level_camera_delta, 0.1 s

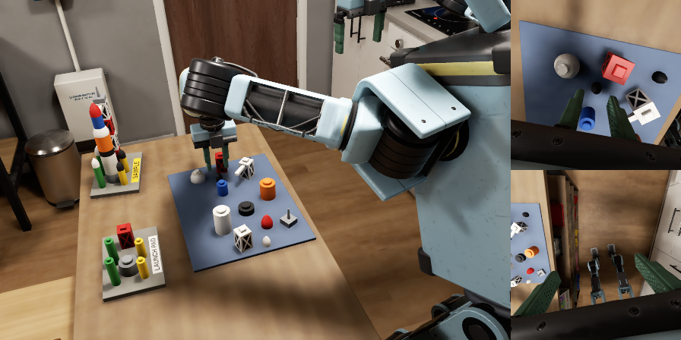R 229 425 1106, 0 100 0, 85 0 52, 110. L -143 705 1015, -1 100 -1, 96 1 26, 35. Base. Camera 768, -3 58 81, 100 6 0

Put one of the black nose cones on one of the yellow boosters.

R500500500 L500526500500500500500 B500500500
